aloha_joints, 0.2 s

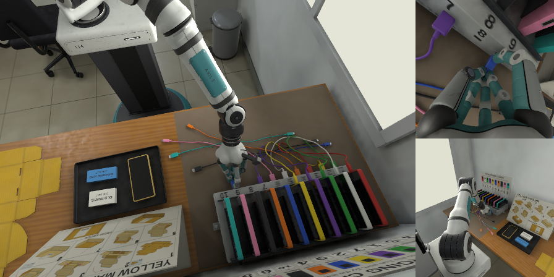R joints -41 62 79 -66 29 -155, 671 389 842, 59 -7 -80, -26 -96 -10, 0, tips 0 -8 148, 38 -15 146, 7 3 150, -2 6 150, -8 -2 151. Torso joints 734. Base. Camera 822 288 1599, -38 6 -92, 19 98 -2
[-0.720, 1.075, 1.384, -1.150, 0.507, -2.711, 0.00, 0.000, -0.008, 0.148, 0.038, -0.015, 0.146, 0.007, 0.003, 0.150, -0.002, 0.006, 0.150, -0.008, -0.002, 0.151, 0.734, 0.000, 0.000, 0.000]

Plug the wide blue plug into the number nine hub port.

[-0.731, 1.075, 1.407, -1.322, 0.520, -2.534, 0.10, 0.000, 0.008, 0.138, 0.024, -0.008, 0.140, -0.012, -0.016, 0.135, 0.011, -0.016, 0.135, 0.018, 0.006, 0.135, 0.734, 0.000, 0.000, 0.000]
